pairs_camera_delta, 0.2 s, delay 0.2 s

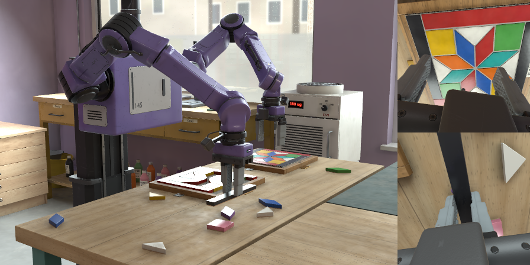R 88 147 1387, 1 99 17, 79 10 -61, 24. L 252 26 1894, 1 98 17, -60 -14 79, 94. Base. Camera 445, -1 -99 -17

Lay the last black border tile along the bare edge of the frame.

R: position x=+7 y=-22 z=+122 rotation rx=+0.2 ry=-0.1 rz=+0.0 grip=-6 | L: position x=+0 y=+0 z=+0 | base forward=+0 left=+0 turn_left=+0.0
